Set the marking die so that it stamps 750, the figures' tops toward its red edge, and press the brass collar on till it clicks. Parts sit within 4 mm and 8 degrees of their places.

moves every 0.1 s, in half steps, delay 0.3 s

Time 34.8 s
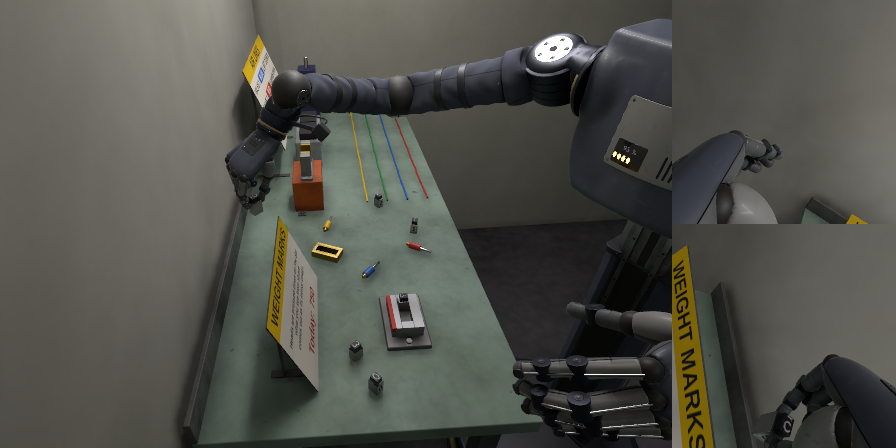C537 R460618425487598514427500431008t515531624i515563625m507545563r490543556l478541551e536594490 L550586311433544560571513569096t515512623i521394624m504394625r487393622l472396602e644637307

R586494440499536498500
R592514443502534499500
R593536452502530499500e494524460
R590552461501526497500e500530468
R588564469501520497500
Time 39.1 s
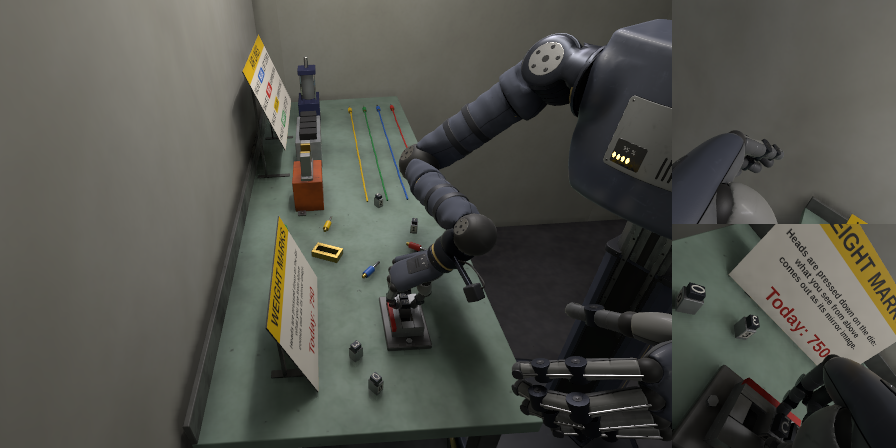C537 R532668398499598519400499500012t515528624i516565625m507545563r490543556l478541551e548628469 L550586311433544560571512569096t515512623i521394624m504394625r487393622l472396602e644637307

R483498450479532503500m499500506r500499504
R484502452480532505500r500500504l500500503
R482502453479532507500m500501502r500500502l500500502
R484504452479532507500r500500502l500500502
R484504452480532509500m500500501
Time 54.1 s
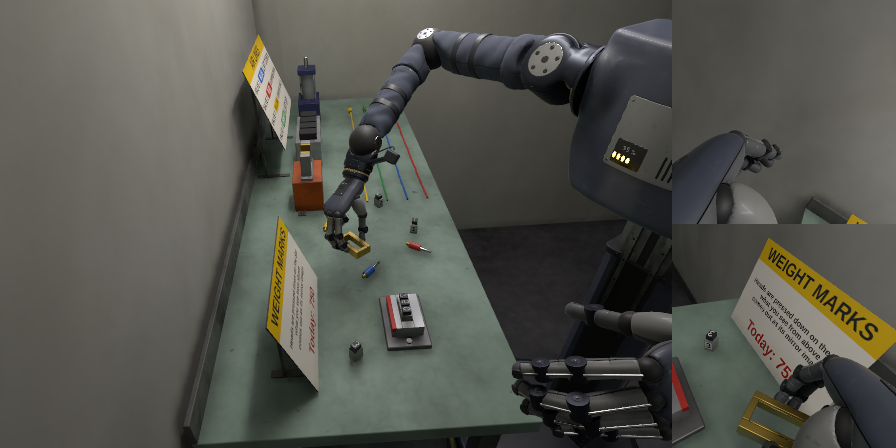C537 R508654432520594472419500441035t516525624i523575625m506575625r490543556l478541551e560577520 L550586311433544560571512569096t515512623i521394624m504394625r487393622l472396602e644637307

R554506428500538500500
R554510426498538501500e472590451
R553516427498536501500
R552520429500536500500
R543524446500530500500
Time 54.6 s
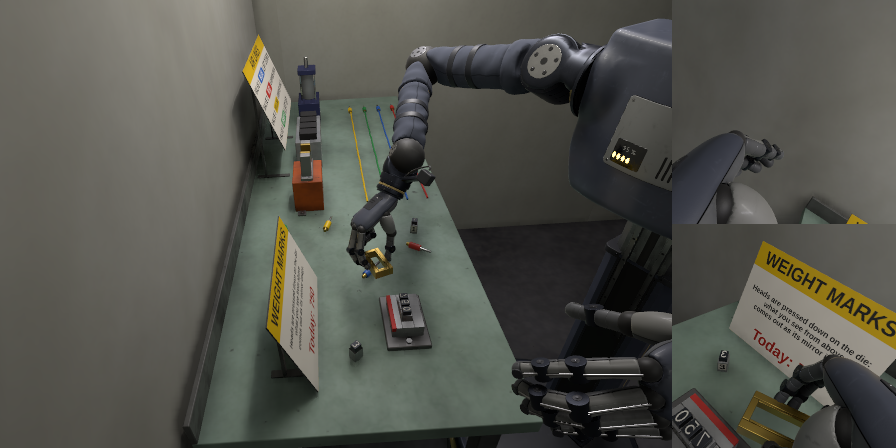C537 R521654415512594468406501467035t516525624i523575625m506575625r490543556l478541551e556589515 L550586311433544560571512569096t515512623i521394624m504394625r487393622l472396602e644637307

R527528466500520500500
R511524487
hold
R501502502
hold
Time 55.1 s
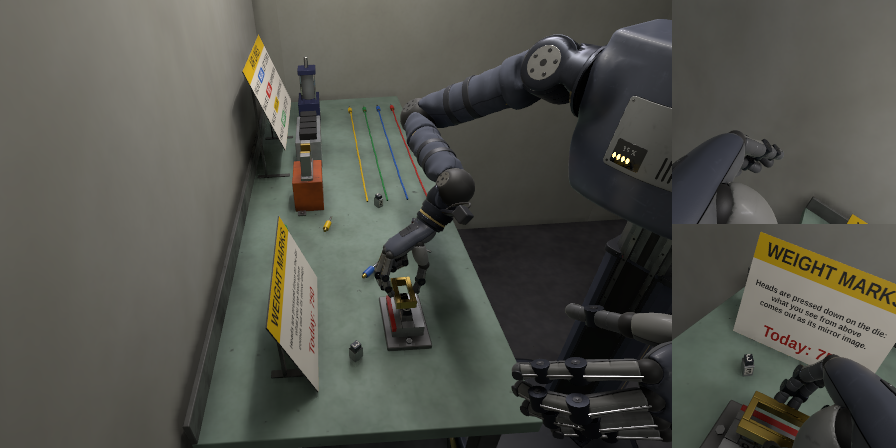C537 R532660399502594465400500495035t516525624i523575625m506575625r490543556l478541551e552613499 L550586311433544560571512569096t515512623i521394624m504394625r487393622l472396602e644637307

hold
R500498500501502502500
R500500500
R503504498503498501500
R504510500
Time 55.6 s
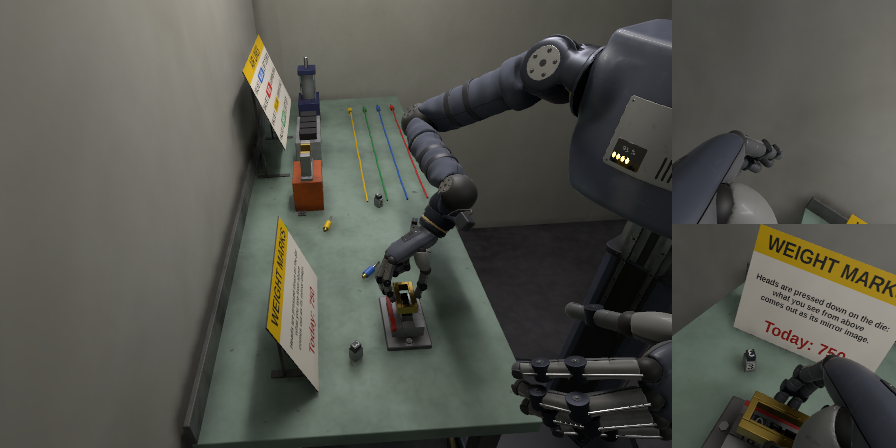C537 R532662399502594465400500496035t516525624i523575625m506575625r490543556l478541551e553615498 L550586311433544560571512569096t515512623i521394624m504394625r487393622l472396602e644637307

R503514501
R502516499
R500514500
R500508500
R501504502
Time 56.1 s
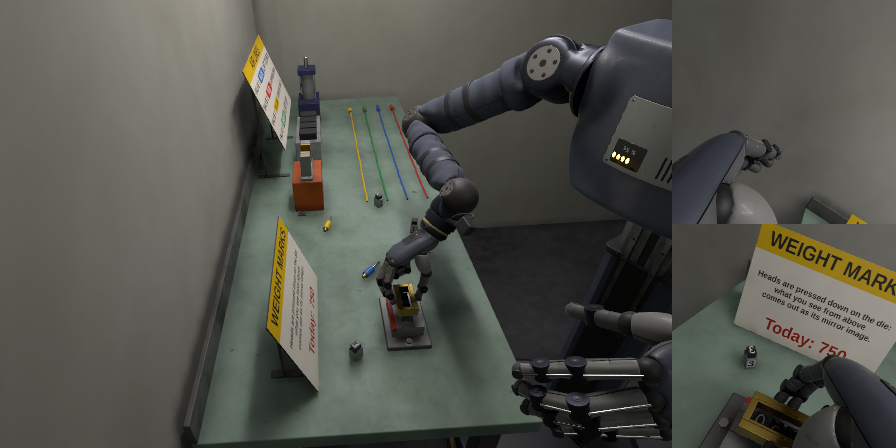C537 R533664399501594467400500495035t516525624i523575625m506575625r490543556l478541551e553616497 L550586311433544560571512569096t515512623i521394624m504394625r487393622l472396602e644637307

R503502501
R500504500
R500504500
R500502500
hold
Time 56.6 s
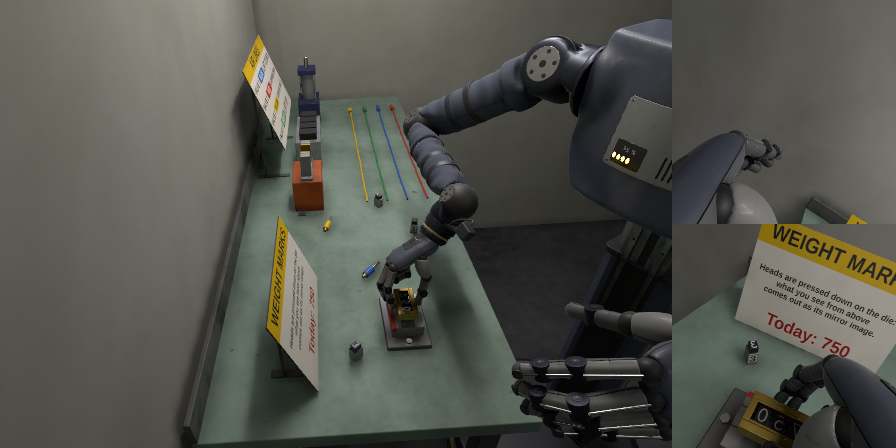C537 R533666399501594467400500495035t516525624i523575625m506575625r490543556l478541551e554617497 L550586311433544560571512569096t515512623i521394624m504394625r487393622l472396602e644637307

hold
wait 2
R500504500
R500508500
R501512502
R501510502e498498501
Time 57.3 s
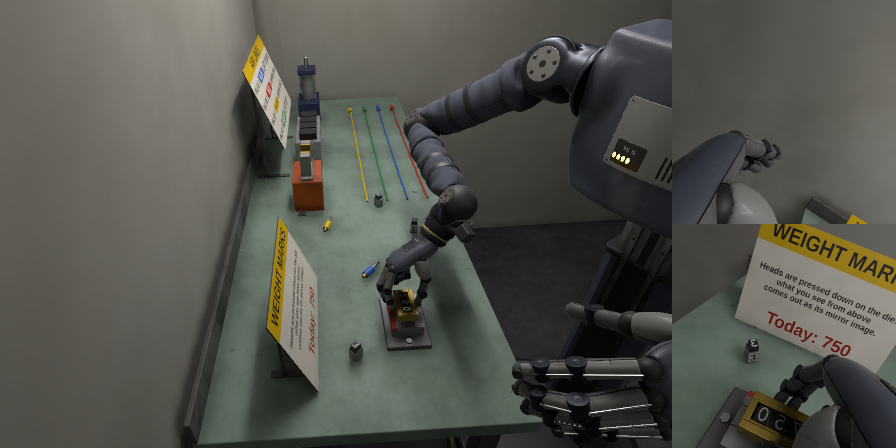C537 R533667399501594467400500495035t516525624i523575625m506575625r490543556l478541551e554617497 L550586311433544560571512569096t515512623i521394624m504394625r487393622l472396602e644637307

R500510500e497498499
R500514500
hold
Rt500519495i499492499m500490497
hold
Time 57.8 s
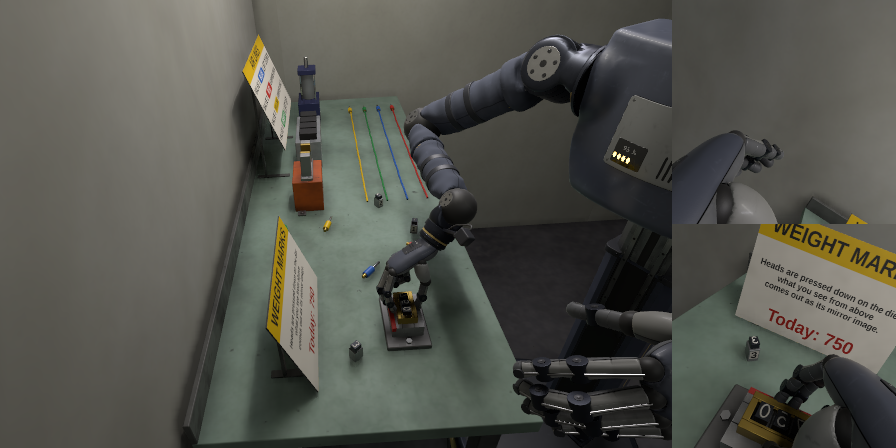C537 R533669399501594466400499495035t516525624i523575625m506574625r490543556l478541551e554617497 L550586311433544560571513569096t515512623i521394624m504394625r487393622l472396602e644637307

hold
R500506500
R500500500
R500498500
R500496500
hold
R500496500
